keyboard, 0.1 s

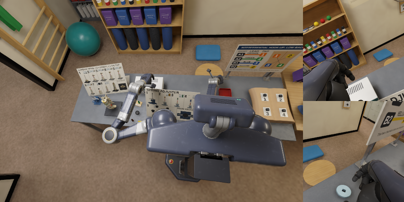R 398 1248 718, -15 93 34, 91 0 41, 30, tips 15 16 124, 15 78 125, 6 44 74, -10 40 66, -21 39 59. L -120 962 566, 28 95 14, -12 17 -98, 30, tips 15 -16 124, 15 -78 125, 7 -43 74, -10 -40 66, -21 -39 59. Base. Camera 1305, -12 91 40, 99 14 0

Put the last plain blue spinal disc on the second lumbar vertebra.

R> f4 w3
